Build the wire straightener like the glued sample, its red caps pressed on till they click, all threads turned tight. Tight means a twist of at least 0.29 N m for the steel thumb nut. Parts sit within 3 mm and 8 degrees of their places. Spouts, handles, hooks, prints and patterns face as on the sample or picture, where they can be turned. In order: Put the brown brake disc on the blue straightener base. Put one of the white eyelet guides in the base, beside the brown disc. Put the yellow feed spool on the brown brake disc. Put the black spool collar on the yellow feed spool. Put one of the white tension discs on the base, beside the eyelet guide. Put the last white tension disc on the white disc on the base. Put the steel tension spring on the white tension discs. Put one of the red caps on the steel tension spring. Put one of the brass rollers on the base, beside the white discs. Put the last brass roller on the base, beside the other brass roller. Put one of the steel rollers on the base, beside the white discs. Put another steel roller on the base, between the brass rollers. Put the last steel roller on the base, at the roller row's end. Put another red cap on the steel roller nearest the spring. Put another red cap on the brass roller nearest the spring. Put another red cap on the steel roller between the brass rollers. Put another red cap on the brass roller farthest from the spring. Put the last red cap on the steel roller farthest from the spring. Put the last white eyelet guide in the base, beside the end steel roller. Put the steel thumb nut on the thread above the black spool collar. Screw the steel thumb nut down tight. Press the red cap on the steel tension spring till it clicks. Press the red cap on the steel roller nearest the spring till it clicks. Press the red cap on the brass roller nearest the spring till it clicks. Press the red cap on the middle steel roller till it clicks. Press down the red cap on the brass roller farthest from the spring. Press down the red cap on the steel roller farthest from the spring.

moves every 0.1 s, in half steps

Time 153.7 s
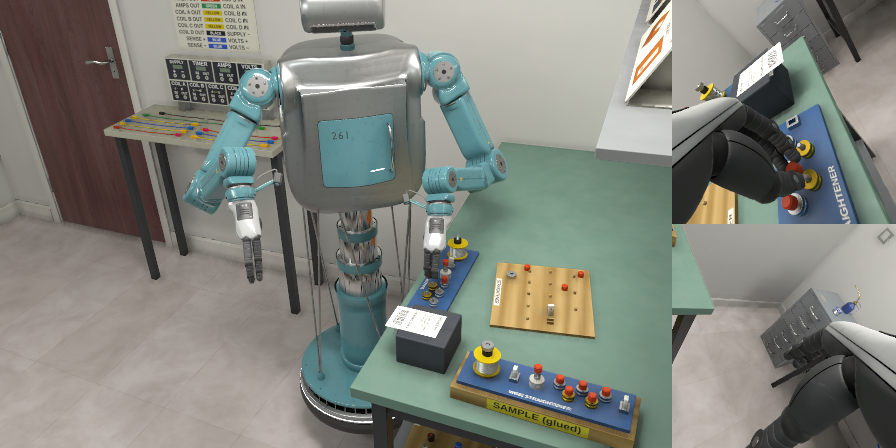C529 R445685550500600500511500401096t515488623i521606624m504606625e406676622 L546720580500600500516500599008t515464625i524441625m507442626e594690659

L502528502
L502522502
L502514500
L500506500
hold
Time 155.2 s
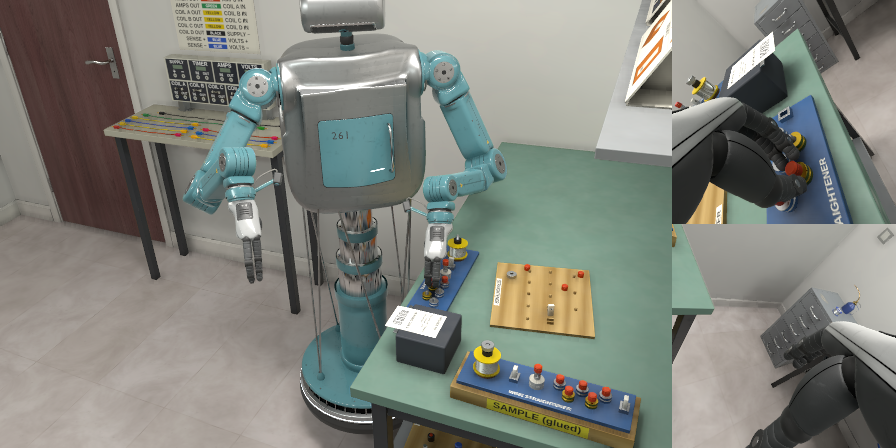C529 R445685550500600500511500401096t515488623i521606624m504606625e406676622 L547725580500600500516500599016t515468625i524437625m507437626e594691661

L508468499i500500501
L533458497500496500500
L567464497500490500500i500499500
L592478497500486500500
L604490497502484500500
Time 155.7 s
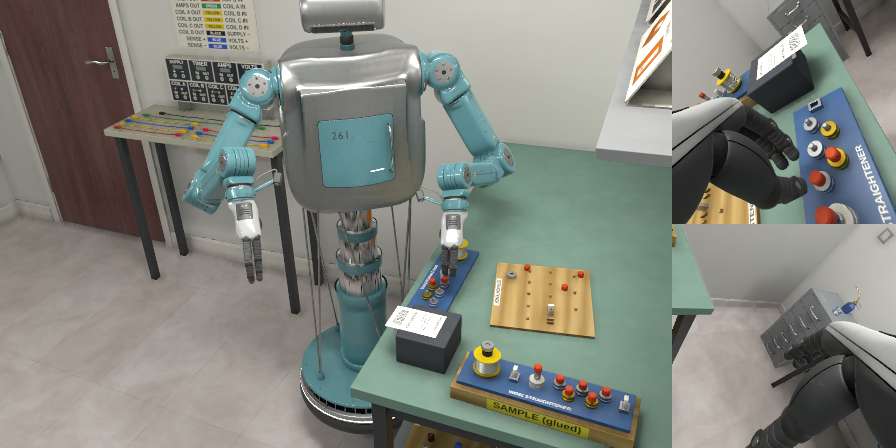C529 R445685550500600500511500401096t515488623i521606624m504606625e406676622 L559717579500600500510500599018t515470625i524437625m507436626e602687662

L606496497500484500500e556466530
L606498499500482500500
L607500502500482500500
L607500504500480500500
L607500504500480498500
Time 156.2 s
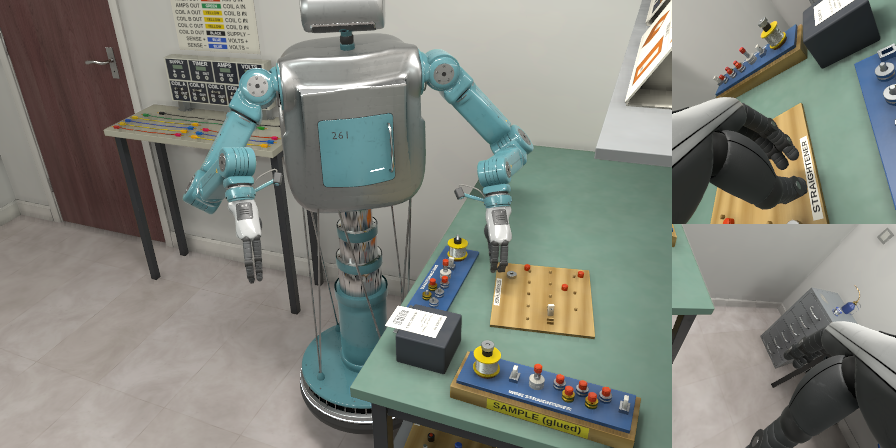C529 R445685550500600500511500401096t515488623i521606624m504606625e406676623 L587716580499600500494500600019t515470625i524436625m507436626e614679670

L605500505500480498500
L605500505500480500500
L606498508500480500500
L606500510500482500500
L606500510500484498500
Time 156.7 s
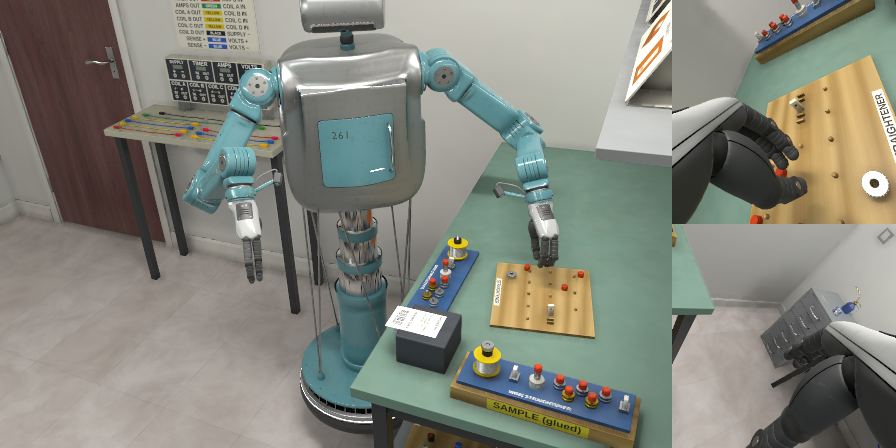C529 R445685550500600500511500401096t515488623i521606624m504606625e406676623 L615716581499600500477500597019t515470625i524436625m507436626e622671677

L604504511500484498500
L599510513500484500500
L583520512500488500500
L558528508500492498500
L532526505
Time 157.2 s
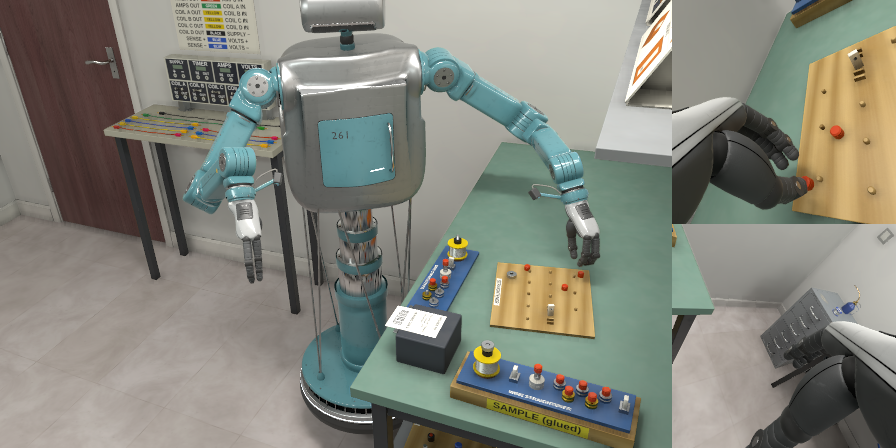C529 R445685550500600500511500401096t515488623i521606624m504606625e406676623 L637720584500600500466500594019t515470625i524436625m507436626e625666679

L512516502500498500500
hold
L498500500
hold
hold
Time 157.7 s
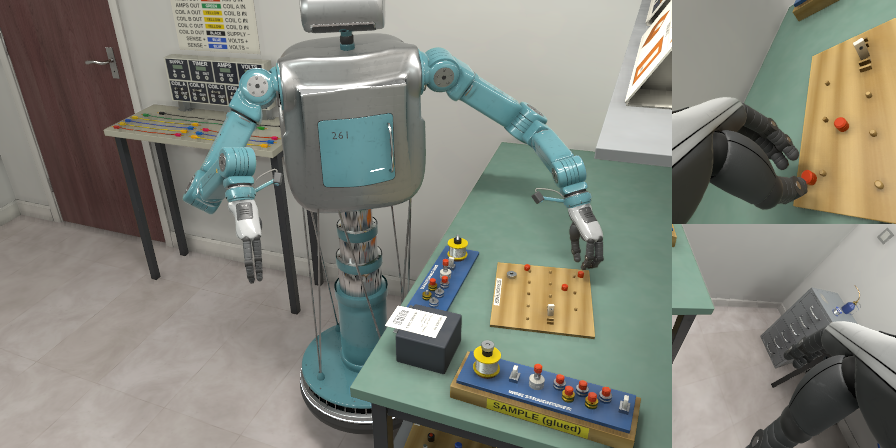C529 R445685550500600500511500401096t515488623i521606624m504606625e406676622 L639722584500600500465500594019t515470625i524436625m507436626e625667679

hold
L500516500
L500532500
L500536500
L500532500
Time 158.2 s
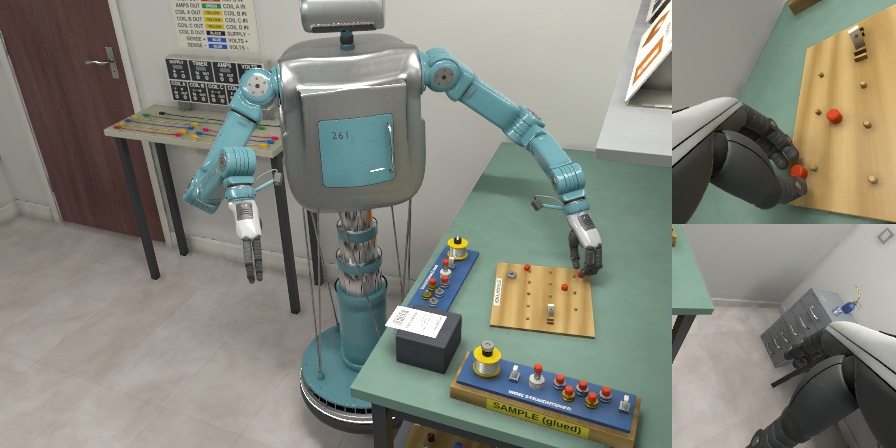C529 R445685550500600500511500401096t515488623i521606624m504606625e406676622 L639727584500600500465500594019t515470625i524436625m507436626e623669679

L500518500
L498508500
hold
L500500500
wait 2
Lt500496500i500503500m499504500
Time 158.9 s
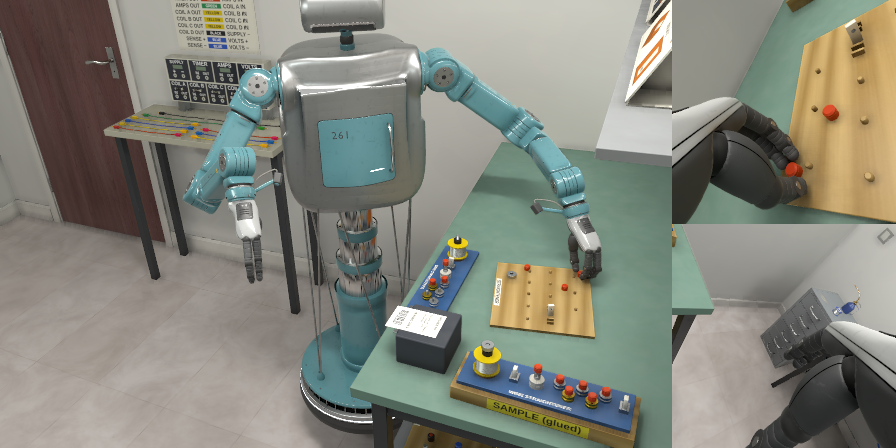C529 R445685550500600500511500401096t515488623i521606624m504606625e406676622 L639729584500600500465500594019t515470625i524436625m507436626e622670678

Lt500494500i500505500m499506500
Lt500494500i500505500m500506500
Lt500494500i500505500m500506500
Lt500499500i500505500m500501500
Lt500495498i500502499m500502498
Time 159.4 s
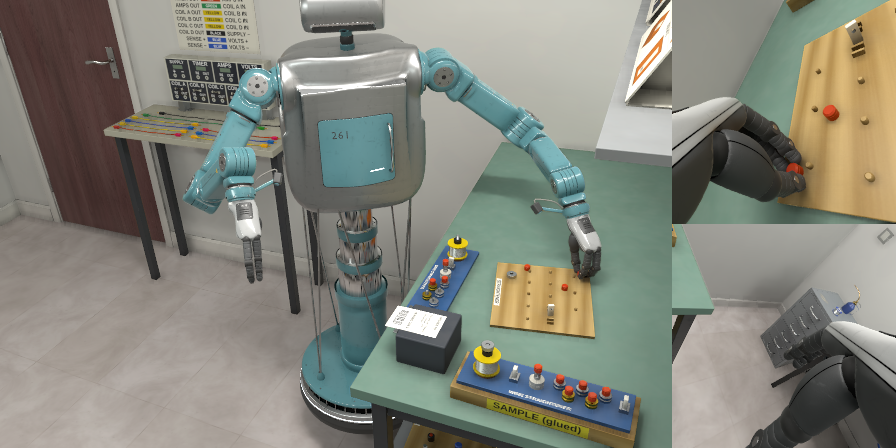C529 R445685550500600500511500401096t515488623i521606624m504606625e406676622 L639729584500600500465500594009t515466625i524442626m506442626e622670678

L498498500t501493497m500503498
L490478498500502500500
L476458496500504500500t501495498m500502499
L443458490500510500500t500496499i499502499
L411468485500516500500m500503499
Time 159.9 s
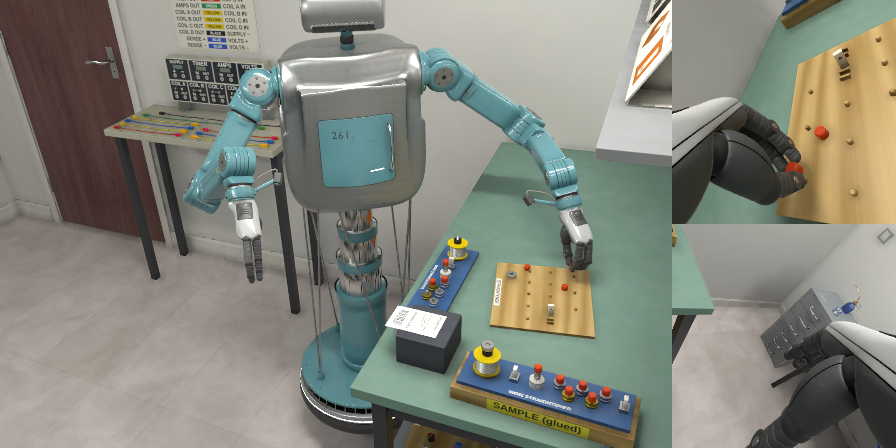C529 R445685550500600500511500401096t515488623i521606624m504606625e406676622 L630722583500600500470500595008t515464624i524441625m507442625e623669679

L392478480500522500500
L388484481500524500500t500495499
L385488483500524500500
L387490483500526500500t500494499
L387490483500528500500
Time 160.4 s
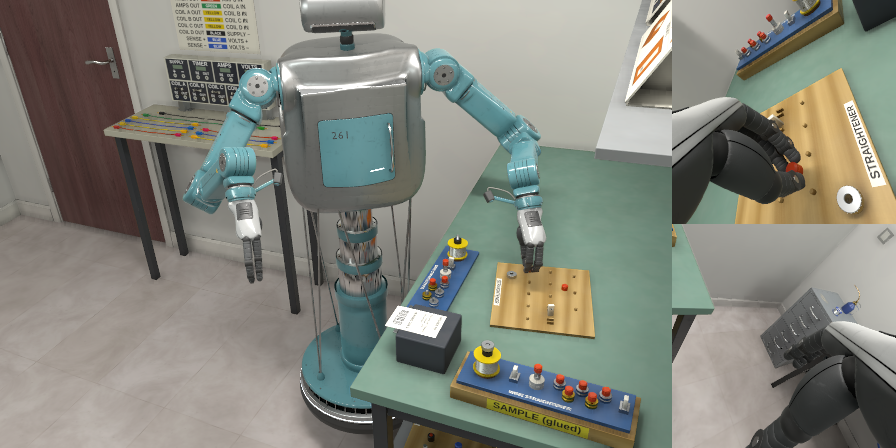C529 R445685550500600500511500401096t515488623i521606624m504606625e406676622 L601718578501600500491500600008t515464625i524441625m507442626e619674673

L385490485500528502500
L385490485500526502500
L387490487500526502500
L387488487500526500500
L387490487500526500500
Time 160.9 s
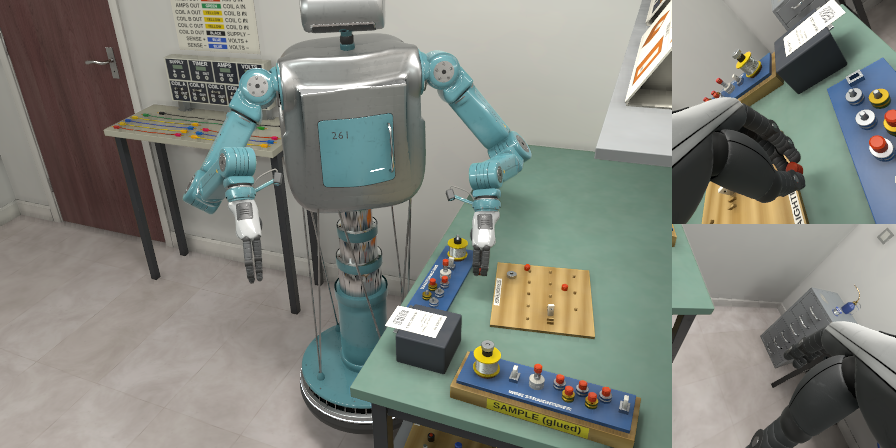C529 R445685550500600500511500401096t515488623i521606624m504606625e406676622 L571715574501600500515500599008t515464625i524441625m507442626e610681662

L389494487500524500500
L394502490500520502500
L418516492500514502500
L448526495500508500500
L474520498500504500500
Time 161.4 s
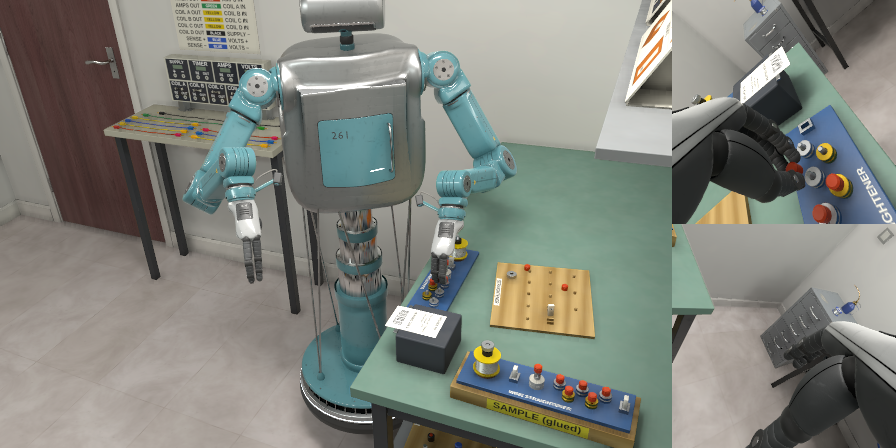C529 R445685550500600500511500401096t515488623i521606624m504606625e406676622 L550718572501600500528500596008t515464625i524441625m507442626e599686653

L492508501
hold
L502500500
hold
hold
L500512500
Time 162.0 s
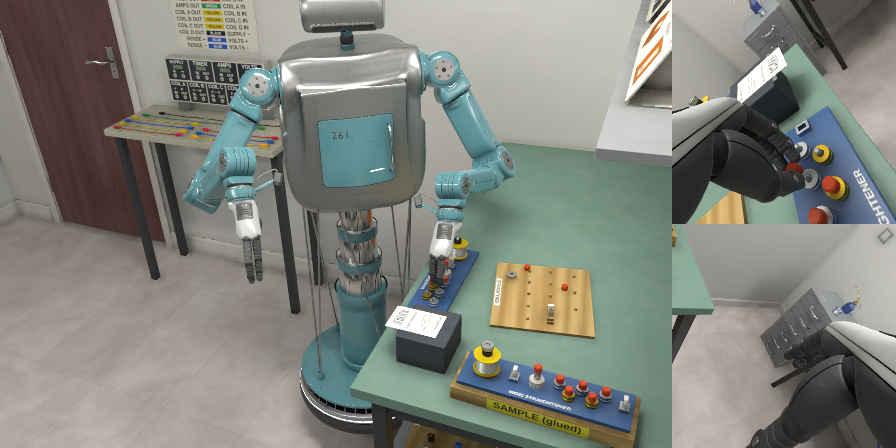C529 R445685550500600500511500401096t515488623i521606624m504606625e406676622 L549719572500600500529500596008t515464625i524441625m507442626e598687653

L502526500
L502528502
L500522500
L500512500
hold
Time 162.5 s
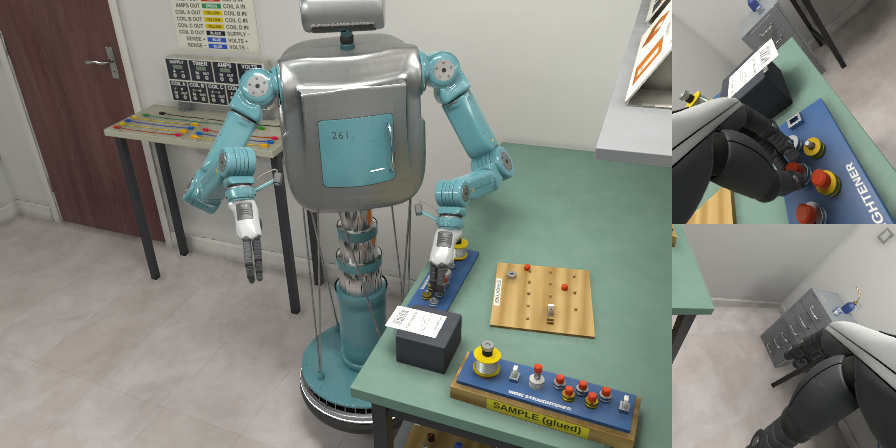C529 R445685550500600500511500401096t515488623i521606624m504606625e406676622 L550724572500600500529500596008t515464625i524441625m507442626e597688655

hold
hold
L500502500t500497499i500501500m500502499
Lt500501500i500501500m500501500
Li500499500m500499500
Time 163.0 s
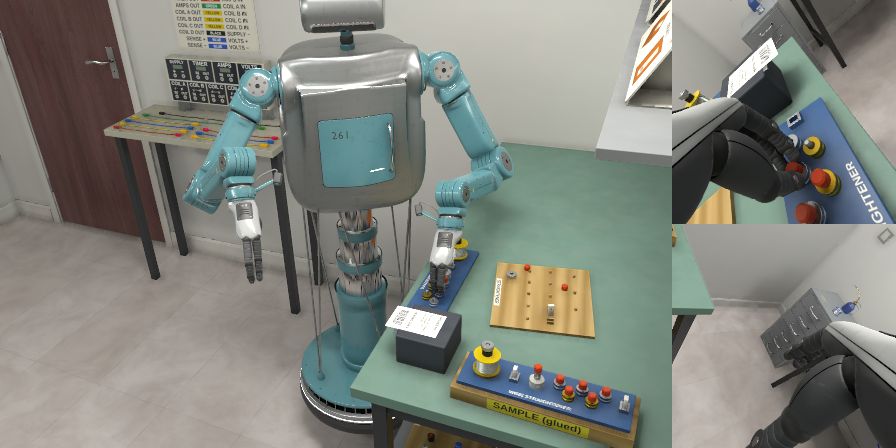C529 R445685550500600500511500401096t515488623i521606624m504606625e406676622 L550725572500600500529500596008t515465625i524440625m507442626e597688655

Lt500502500i500498500m500498500
Lt500502500i500497500m500497500
Lt500503500i500497500m500497500
Lm500496500
Lt500503500i499500500m500498500
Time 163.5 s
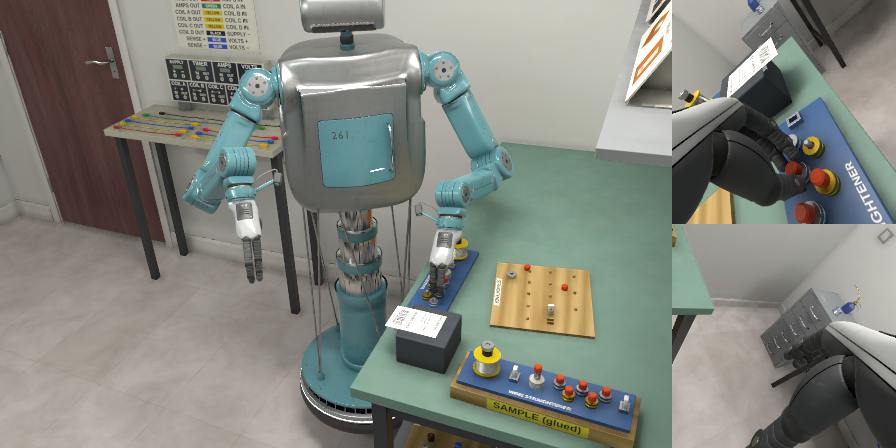C529 R445685550500600500511500401096t515488623i521606624m504606625e406676622 L550725572500600500529500596016t515468625i524437625m507438626e597688655

L504488501i499500500m500498500
L512466500500496500500
L537456498500488500500
L571464498500476500500i501500500
L593480499500466500500m500500499
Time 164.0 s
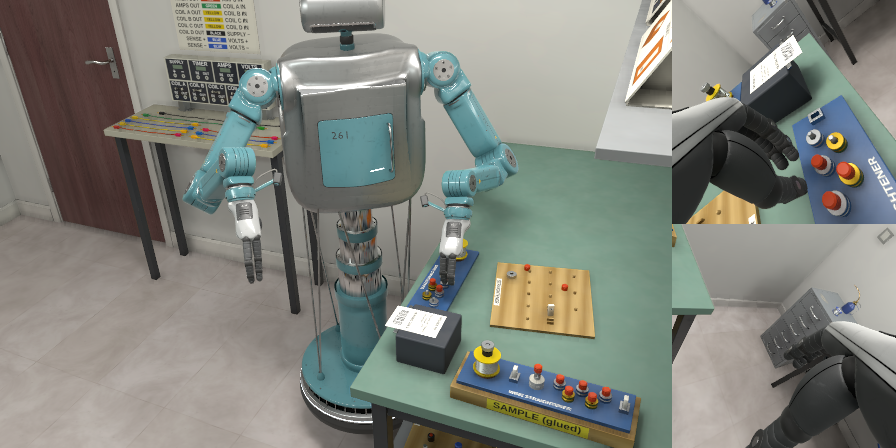C529 R445685550500600500511500401096t515488623i521606624m504606625e406676622 L557717572500600500520500598018t515470625i523437625m507436626e601686656

L599492500500462500500
L595498500502460500500
L591500499500460500500
L589500499500462500500
L587500498500462498500
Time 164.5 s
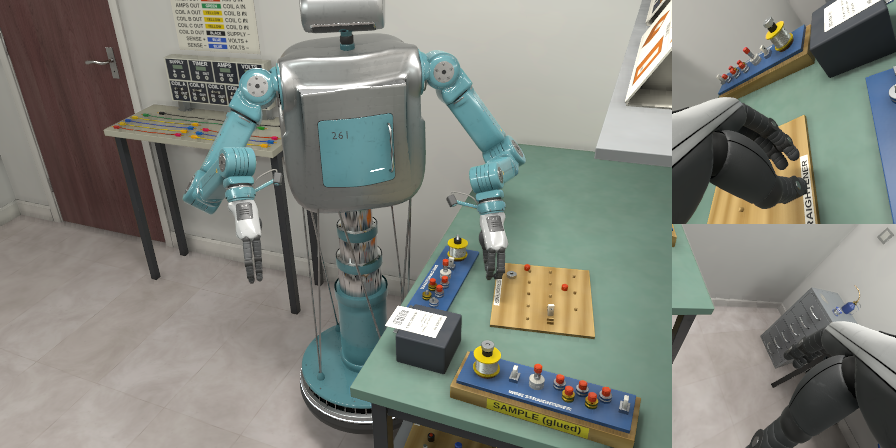C529 R445685550500600500511500401096t515488623i521606624m504606625e406676623 L582716572499600500485500599018t515470625i524437625m507436625e607684662

L587500498500460498500
L585500500500460498500
L587500498500462500500
L591500499500462500500e512490500
L595504500500462498500e512488498
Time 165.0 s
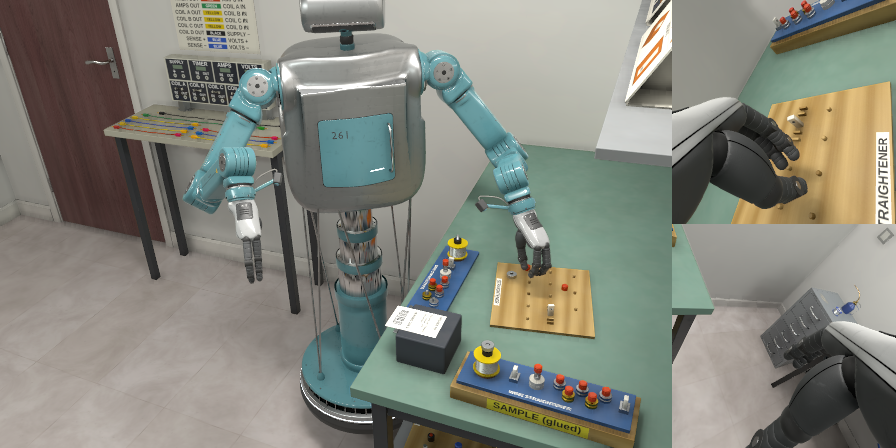C529 R445685550500600500511500401096t515488623i521606624m504606625e406676623 L605716572499600500451499587018t515470625i524437625m507436625e609682664

L600508498500462498500
L587518498500468500500
L561528500500478500500
L535526500500488498500
L514514500
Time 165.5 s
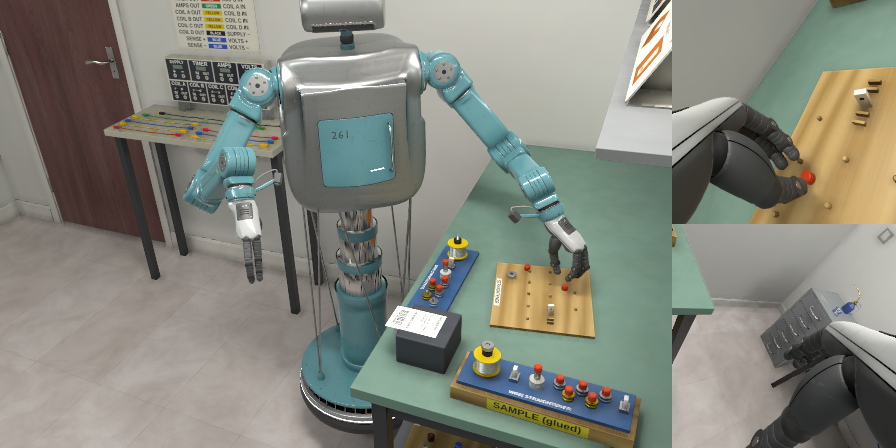C529 R445685550500600500511500401096t515488623i521606624m504606625e406676623 L624721572499600500432499573018t515470625i524437625m507436625e610681663

hold
hold
hold
L498516500
L498532500
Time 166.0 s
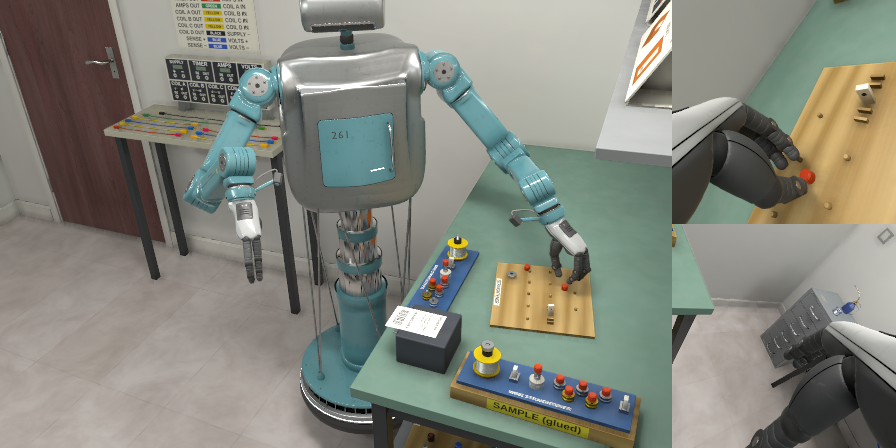C529 R445685550500600500511500401096t515488623i521606624m504606625e406676623 L625724572500600500432500573018t515470625i524437625m507436625e610681663

L500538500
L500532500
L500520500
hold
L500500500
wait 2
Lt500493499i500505500m500504500
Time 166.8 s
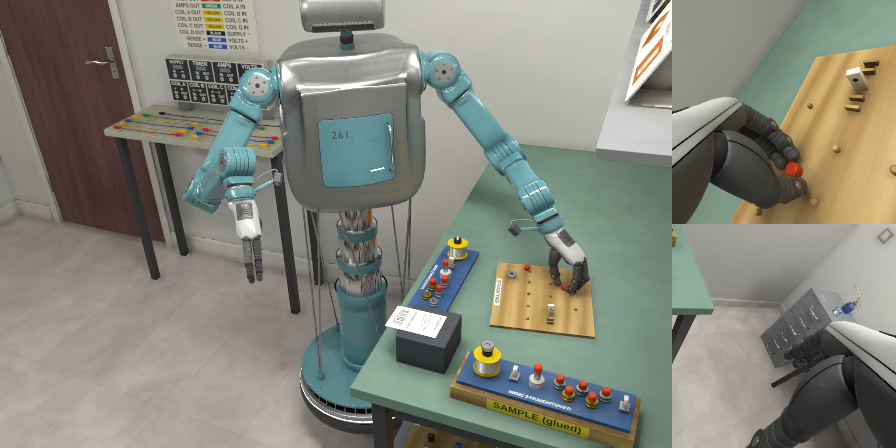C529 R445685550500600500511500401096t515488623i521606624m504606625e406676623 L625729572500600500432500573018t515470625i524437625m507436625e608683663

hold
Li500505500m500504501
Lt500498500i499506500m500504500
Lt501500500i499501500m499500500
Lt501495499i499502499m500501499
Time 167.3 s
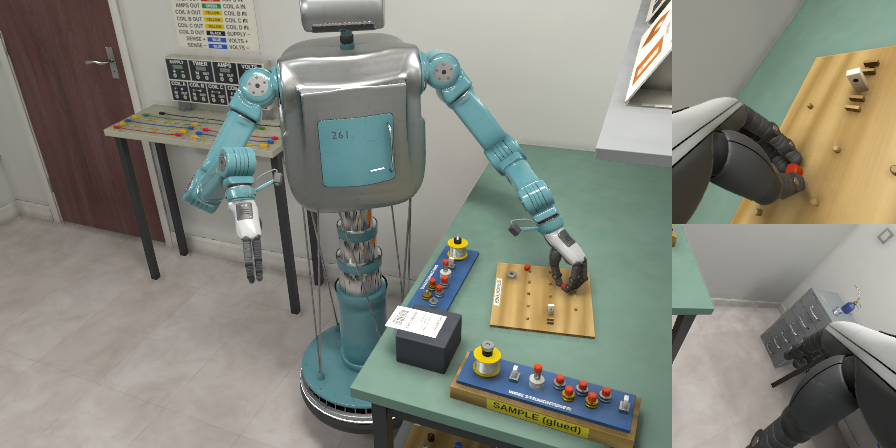C529 R445685550500600500511500401096t515488623i521606624m504606625e406676623 L625729572500600500432500573009t515466625i524443626m507441626e608683663

L496490499t501493498
L488468500500502500500i500503499m500503499
L466456498498510500500
L431462499500520500500i499504499
L405474500500528500500
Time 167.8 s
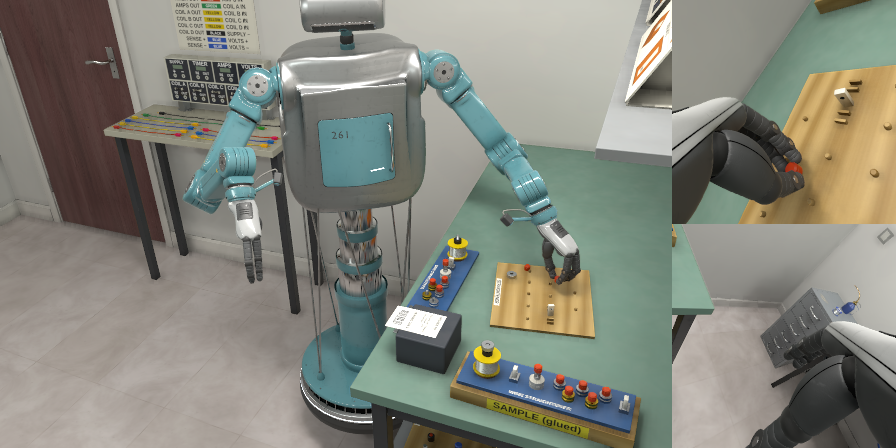C529 R445685550500600500511500401096t515488623i521606624m504606625e406676623 L617722572500600500437500578008t515464624i524442626m506441625e608683664

L395480499500532500500
L393486498500534502500e491506494
L393488498502536502500
L393490498502536500500
L395490499500538500500
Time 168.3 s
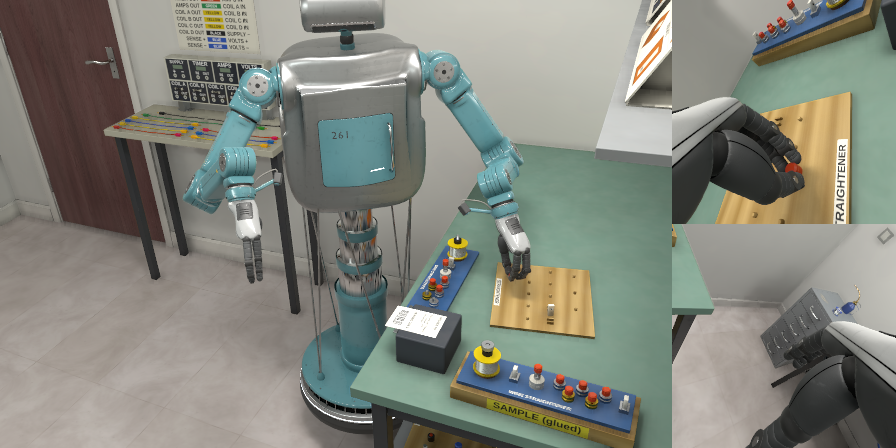C529 R445685550500600500511500401096t515488623i521606624m504606625e406676623 L589718571500600500464500593008t515464624i524442626m506441625e605685662

L395490499500538502500
L395490499500538502500
L393490498500536500500
L393490498500536500500
L393492498500534502500
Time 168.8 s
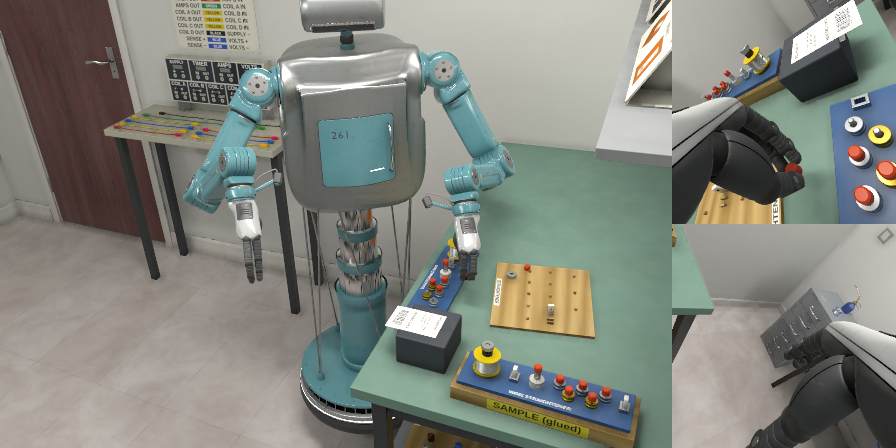C529 R445685550500600500511500401096t515488623i521606624m504606625e406676623 L561715571501600500497500600008t515464624i524442626m506441625e598687655

L397498499500530502500
L413510500500524500500
L439522500500516500500
L466524498500510502500
L486514500
